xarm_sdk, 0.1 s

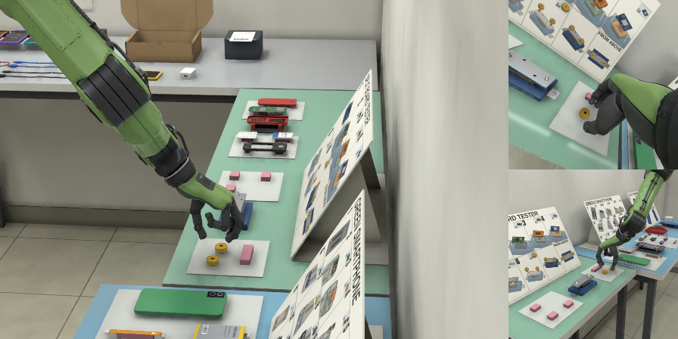R 177 -511 48, 0 0 -100, 7 -100 0, 38, tips 15 20 124, 24 73 125, 6 73 125, -10 40 66. Base. Camera -1255 -899 869, 89 19 -42, 20 -98 -2
arm.set_servo_cartesian([177.4, -510.7, 47.6, 179.7, -0.1, 4.2])
arm.set_gripper_position(337)
arm.move_thumb(14.8, 20.2, 124.4)
arm.move_index(23.6, 73.3, 125.3)
arm.move_middle(6.5, 73.4, 125.0)
arm.move_ring(-9.9, 40.0, 66.1)
base.move(0.0, 0.0, 0.0)

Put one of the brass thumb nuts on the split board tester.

arm.set_servo_cartesian([179.8, -514.1, 44.4, 179.8, 0.0, 4.1])
arm.set_gripper_position(339)
arm.move_thumb(14.5, 20.0, 124.3)
arm.move_index(23.6, 72.6, 125.3)
arm.move_middle(6.5, 72.8, 124.9)
arm.move_ring(-9.9, 40.0, 66.2)
